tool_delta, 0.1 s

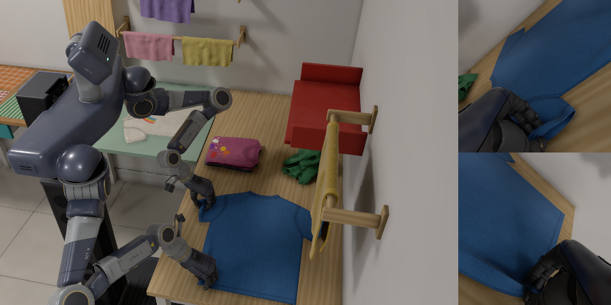R -80 1166 774, 1 100 0, 99 -1 -16, 8, tips 15 33 124, 21 56 126, 4 56 125, -12 53 122, -28 56 110. L -99 1167 1076, 1 100 0, -99 1 17, 9, tips 15 -34 124, 21 -59 126, 4 -58 125, -12 -55 122, -28 -56 110. Base. Camera 1982, 0 64 77, 100 0 0

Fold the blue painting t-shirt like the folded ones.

R500502503501500500492t500505500i500494499m500495500r500495500l501494500 L499499502499500500491t500495500i500506500m500505500r500506500l500506500
